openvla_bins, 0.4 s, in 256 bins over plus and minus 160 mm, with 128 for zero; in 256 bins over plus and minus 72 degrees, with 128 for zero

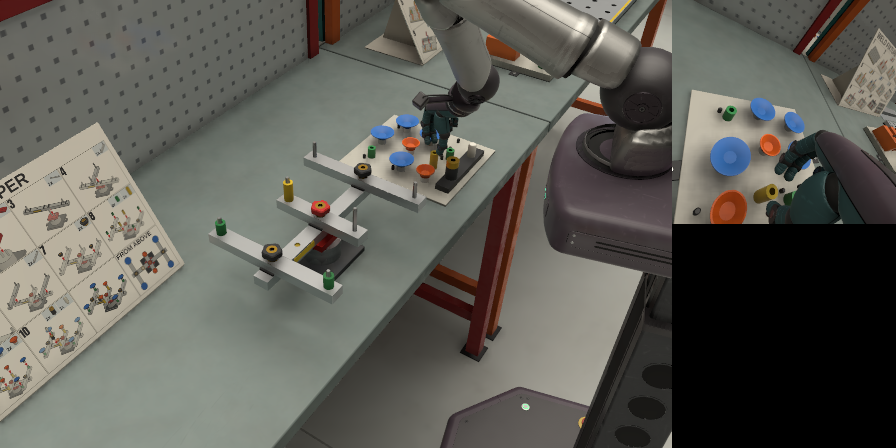R 214 -172 1486, 0 76 65, -30 -62 73, 30, tips 15 24 124, 23 69 125, 7 69 125, -10 40 66, -21 39 60. Base. Camera 909, 0 -76 -65

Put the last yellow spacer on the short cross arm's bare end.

128 135 134 128 128 128 79 128 128 128 128 128 128 128 128 128 128 128 128 128 128 128 128 128 128
